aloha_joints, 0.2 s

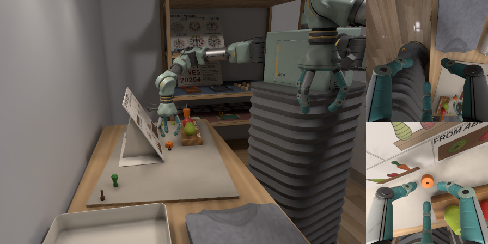R joints 83 66 -105 103 -122 83 -3, 438 -400 886, -1 0 -100, -95 -31 1, 50, tips 0 -33 146, 28 16 146, -28 16 146. L joints 97 58 -69 131 -121 136 36, 347 260 1141, 0 0 -100, 98 17 0, 66, tips 0 41 146, 36 -21 146, -35 -20 146. Torso joints 427. Base. Camera 947 644 1306, -47 -83 -30, -87 50 -3
[1.686, 1.009, -1.208, 2.292, -2.109, 2.378, 0.628, 0.46, 0.000, 0.041, 0.146, 0.036, -0.021, 0.146, -0.035, -0.020, 0.146, 1.451, 1.152, -1.830, 1.796, -2.126, 1.454, -0.057, 0.35, 0.000, -0.033, 0.146, 0.028, 0.016, 0.146, -0.028, 0.016, 0.146, 0.427, 0.000, 0.000, 0.000]

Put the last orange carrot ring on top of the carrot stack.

[1.686, 1.009, -1.209, 2.292, -2.109, 2.378, 0.627, 0.46, 0.000, 0.041, 0.146, 0.035, -0.021, 0.146, -0.035, -0.020, 0.146, 1.435, 1.150, -1.827, 1.792, -2.131, 1.435, -0.039, 0.35, 0.000, -0.034, 0.146, 0.029, 0.016, 0.147, -0.029, 0.016, 0.146, 0.427, 0.000, 0.000, 0.000]
